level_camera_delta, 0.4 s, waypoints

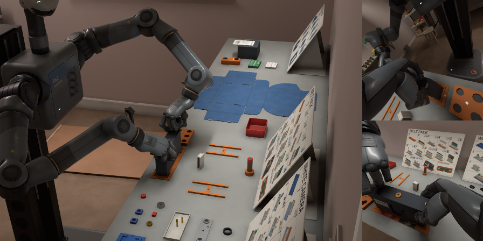R -87 869 1382, 14 86 49, 96 -1 -27, 34, tips 17 21 124, 26 71 124, 6 71 124, -14 43 56. L -47 853 1520, 0 100 -1, 82 0 57, 10, tips 18 -27 107, 25 -63 109, 6 -44 64, -13 -42 58. Base. Camera 1789, -1 47 88, 100 3 0

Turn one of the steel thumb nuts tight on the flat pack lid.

R500502499500500500486t503532490i499483495m500485495r500500500 L496501500500601499490t500495498i499508497m500499499r500499499 B500500500
